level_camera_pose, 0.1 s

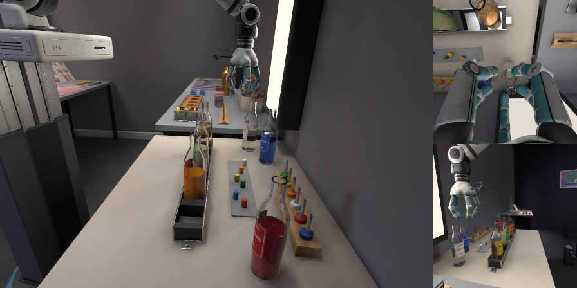R 100 149 886, -1 100 0, 84 1 53, 49, tips 0 -33 146, 31 -10 147, 19 26 146, -19 26 147, -31 -10 146. Base. Camera 401, 2 39 92, 100 -4 0
R525537471499600500584501553049t500500500i500500500m500500500r500500500l500500500 B500500500

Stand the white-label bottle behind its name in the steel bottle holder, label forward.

R535539474500600500583500556050l499500500
